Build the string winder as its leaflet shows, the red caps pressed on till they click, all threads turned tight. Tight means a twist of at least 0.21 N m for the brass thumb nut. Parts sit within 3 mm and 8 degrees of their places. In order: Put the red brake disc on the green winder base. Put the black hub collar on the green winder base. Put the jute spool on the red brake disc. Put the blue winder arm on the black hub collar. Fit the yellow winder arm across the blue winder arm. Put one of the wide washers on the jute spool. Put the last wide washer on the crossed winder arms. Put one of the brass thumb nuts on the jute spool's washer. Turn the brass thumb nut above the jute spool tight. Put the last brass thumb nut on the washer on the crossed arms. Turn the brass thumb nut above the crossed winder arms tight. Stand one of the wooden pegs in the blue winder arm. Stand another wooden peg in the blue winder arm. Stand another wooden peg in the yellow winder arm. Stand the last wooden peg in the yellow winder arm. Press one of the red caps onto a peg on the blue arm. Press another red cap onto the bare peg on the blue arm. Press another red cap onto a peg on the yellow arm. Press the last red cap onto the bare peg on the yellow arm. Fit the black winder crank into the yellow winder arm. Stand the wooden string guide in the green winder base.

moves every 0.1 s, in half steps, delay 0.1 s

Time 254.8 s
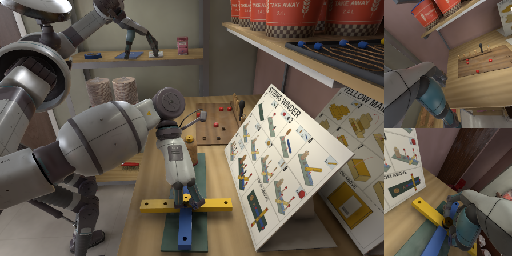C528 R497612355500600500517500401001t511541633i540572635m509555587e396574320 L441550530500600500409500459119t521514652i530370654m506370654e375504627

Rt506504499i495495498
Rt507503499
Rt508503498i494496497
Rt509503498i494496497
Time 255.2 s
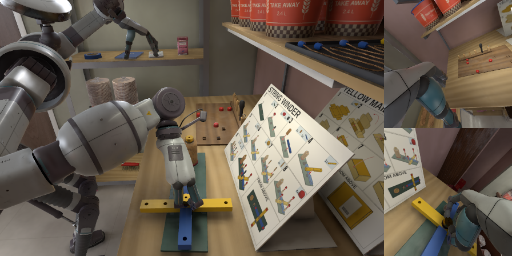C528 R497612355500600500517500401004t513540634i537573636m509555587e396574320 L441550530500600500409500459119t521514652i530370654m506370654e375504627

Rt509504498i493496497
Rt510505498i494496497
Rt509506497i494495497
Rt508506497
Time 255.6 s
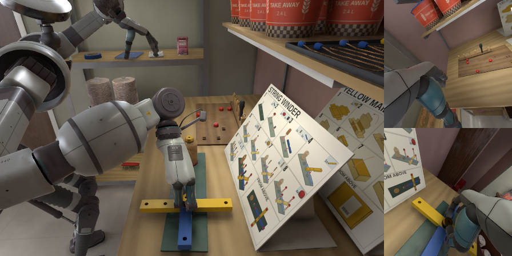C528 R497612355500600500517500401009t520536634i529577636m509555587e396574320 L441550530500600500409500459119t521514652i530370654m506370654e375504627

Rt504499499i497500499
Rt503498499i500503499
Rt501498499i500504499
Rt498499500i503503500
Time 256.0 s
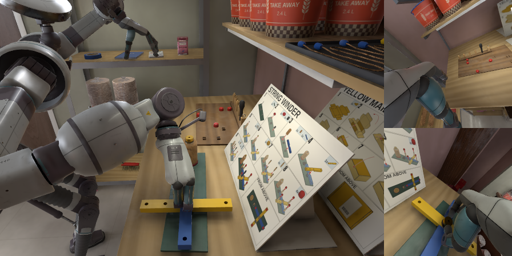C528 R497612355501600500517500401013t524534633i527580635m509555587e396574320 L441550530500600500409500459119t521514652i530370654m506370654e375504627

Rt492500500i508500500
Rt487502500i513496500
Rt486504500i512494500
Rt492505500i507494500
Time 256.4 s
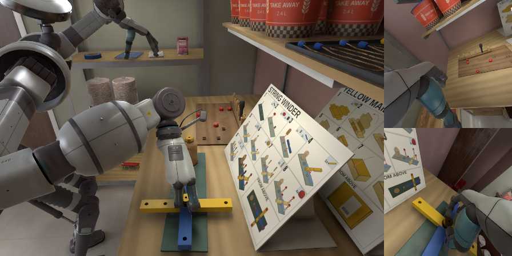C528 R497612355500600500517500401011t512535634i539578635m509555587e396574320 L441550530500600500409500459119t521514652i530370654m506370654e375504627

Rt499507499i500493499
Rt505509499i496492498
Rt506509498i495492497
Rt506505499i495494498
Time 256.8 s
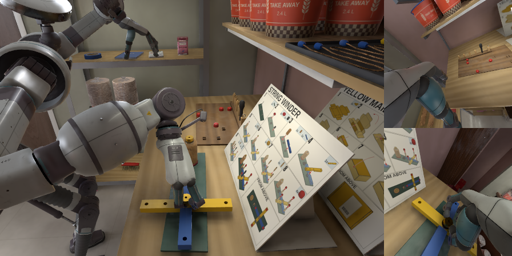C528 R497612355500600500517500401001t511541633i540572635m509555587e396574320 L441550530500600500409500459119t521514652i530370654m506370654e375504627

Rt506504499i495495498
R500502500t508503498i495496497
Rt508503498i494496497
Rt510503498i494496497
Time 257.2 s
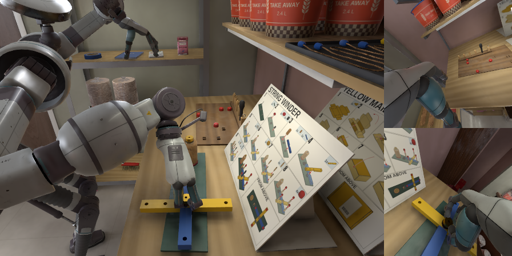C528 R497612355500600500517500401005t514539633i536574636m509555587e396574320 L441550530500600500409500459119t521514652i530370654m506370654e375504627

Rt510504498i494496497
Rt510505498i494495497
Rt509506497i495494497
hold
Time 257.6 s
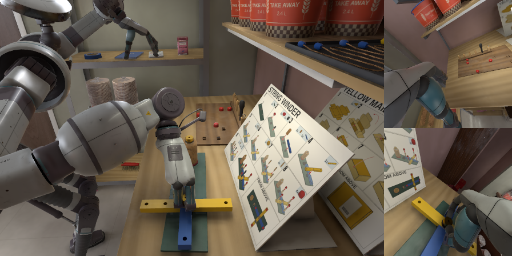C528 R497612355501600500517500401009t522536634i528577636m509555587e396574320 L441550530500600500409500459119t521514652i530370654m506370654e375504627

Rt503499500i499502500
Rt502497500i501505500
Rt500497500i502504500
Rt494499499i506501499
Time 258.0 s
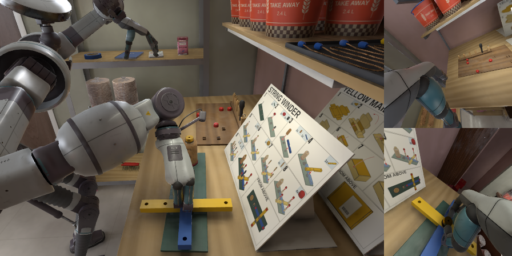C528 R497612355501600500517500401014t524533634i527581636m509555587e396574320 L441550530500600500409500459119t521514652i530370654m506370654e375504627

Rt488501500i511497500
Rt486504500i513495500
Rt490505500i509494500
Rt497507499i503493499
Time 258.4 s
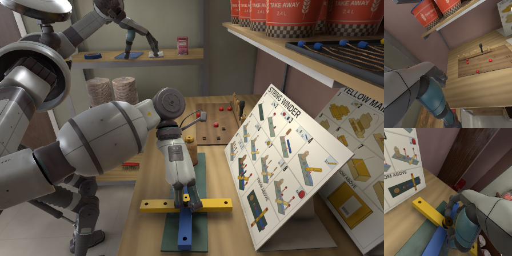C528 R497612355500600500517500401009t510536634i541576636m509555587e396574320 L441550530500600500409500459119t521514652i530370654m506370654e375504627

Rt503508499i497492498
Rt506509498i495491497
Rt506506499i495494498
Rt506505499
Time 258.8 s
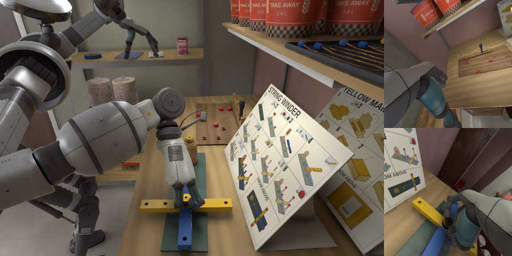C528 R497612355500600500517500401002t511541634i540572635m509555587e396574320 L441550530500600500409500459119t521514652i530370654m506370654e375504627

Rt507504498i495496497
Rt508503498i494496497
Rt509503498i493496497
Rt510504498i493496497
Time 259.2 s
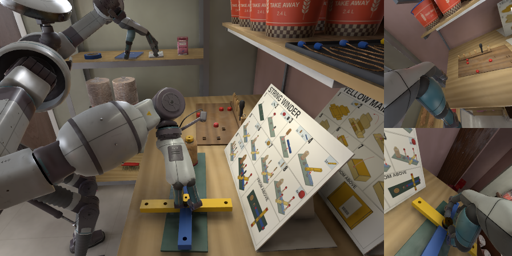C528 R497612355500600500517500401006t515538634i535575636m509555587e396574320 L441550530500600500409500459119t521514652i530370654m506370654e375504627

Rt510505497i494495497
Rt510506497i496494497
Ri497494497
Rt504499499i498501499
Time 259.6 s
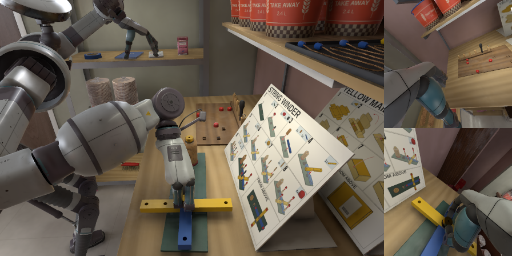C528 R497612355501600500517500401009t523536634i527577636m509555587e395574320 L441550530500600500409500459119t521514652i530370654m506370654e375504627

Rt502498499i499504499
Rt501498500i500504500
Rt497499500i504502500
Rt491500500i510499500
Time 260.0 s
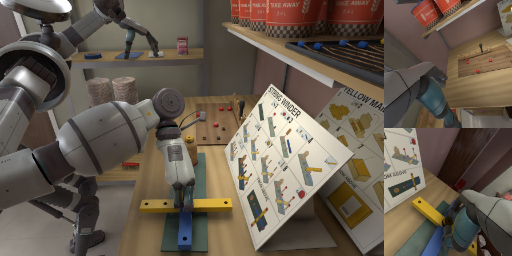C528 R497612355501600500517500401014t523533634i527581635m509555587e396574320 L441550530500600500409500459119t521514652i530370654m506370654e375504627

Rt486503500i513496500
Rt487504500i511495500
Rt493506500i505494500
Rt501508499i499492499
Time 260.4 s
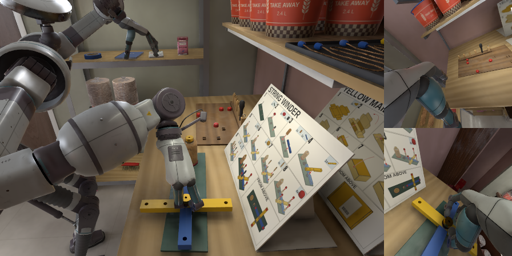C528 R497612355500600500517500401008t509537634i541576636m509555587e396574320 L441550530500600500409500459119t521514652i530370654m506370654e375504627

Rt506509498i496491498
Rt507507499i495493498
Rt506505499
Rt507504498i495495497
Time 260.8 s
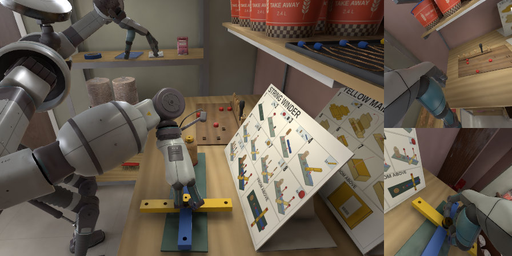C528 R497612355501600500517500401002t511541634i539573636m509555587e396574320 L441550530500600500409500459119t521514652i530370654m506370654e375504627

Rt508504498i495495497
Rt509503498i494495497
Rt510504498i494496497
Rt511505497i494495496
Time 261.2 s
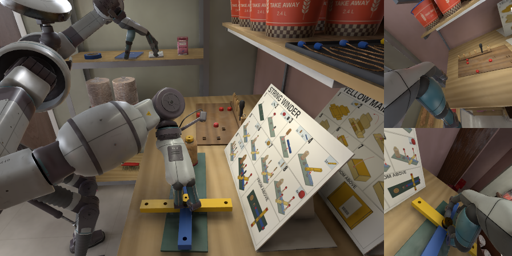C528 R497612355501600500517500401007t516537634i534575636m509555587e396574320 L441550530500600500409500459119t521514652i530370654m506370654e375504627

Rt510506497i494495497
Rt509506497
Rt505499499i497500499
Rt503499499i499503499
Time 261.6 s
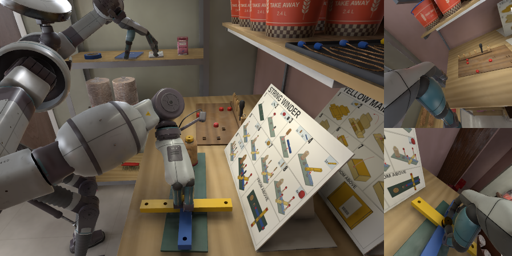C528 R497612355501600500517500401010t523535634i527577636m509555587e395574320 L441550530500600500409500459119t521514652i530370654m506370654e375504627

Rt502498499i500505499
Rt499498499i502503500
Rt493499500i507500500
Rt488502500i512497500
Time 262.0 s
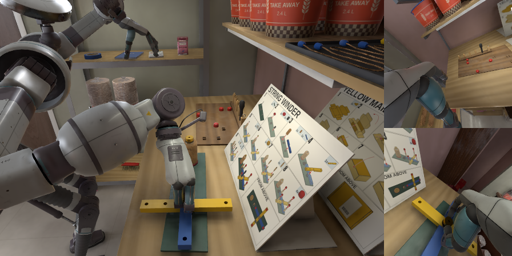C528 R497612355501600500517500401014t522533633i529581635m509555587e396574320 L441550530500600500409500459119t521514652i530370654m506370654e375504627

Rt486505500i513494500
Rt491506500i508494500
Rt498507499i501493499
Rt504508499i496492498
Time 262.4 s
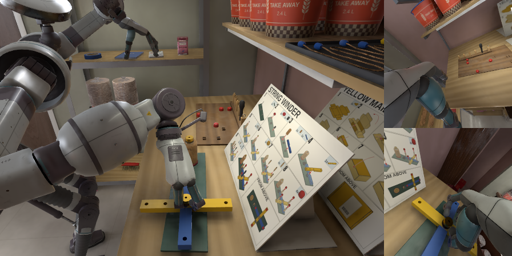C528 R497612355500600500517500401005t509539633i541574635m509555587e396574320 L441550530500600500409500459119t521514652i530370654m506370654e375504627

Rt506508498i495491497
Rt506505499i495493498
Rt507504499i495495498
Rt507504498i494495497
